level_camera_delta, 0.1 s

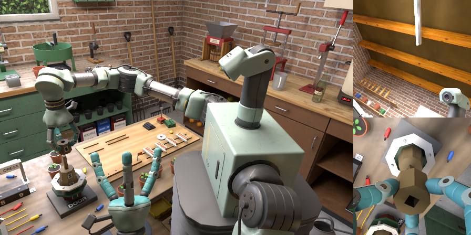R -385 542 761, 1 100 0, 69 0 -73, 36, tips 0 -26 146, 23 13 146, -23 13 146. L -89 339 437, -11 -83 55, 16 -56 -81, 142, tips 0 82 147, 71 -41 147, -71 -41 147. Base. Camera 813, 2 48 88, 100 -5 0

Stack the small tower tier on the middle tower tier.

R497506495499501501485t500522490i475484486m524484486 L501500501500500500500 B500500500
